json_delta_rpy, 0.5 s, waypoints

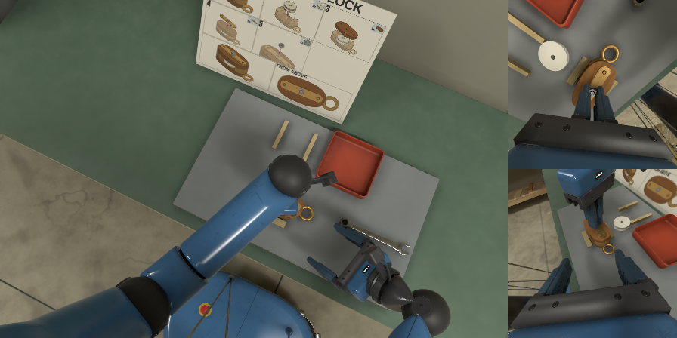R 394 -68 119, 21 77 -60, 97 -26 0, 80. L 449 63 81, 0 0 -100, -89 -45 0, 12. Base. Camera 279 55 950, 23 10 -97, 44 -90 1

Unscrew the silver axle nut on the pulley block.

{"right": {"position": {"x": -0.5, "y": 0.1, "z": 0.2}}, "left": {"position": {"x": -1.1, "y": 0.5, "z": -0.2}, "rotation": {"roll": 0.2, "pitch": 0.0, "yaw": 28.5}, "grip": 0.29}, "base": {"forward": 0.0, "left": 0.1, "turn_left": 0.0}}
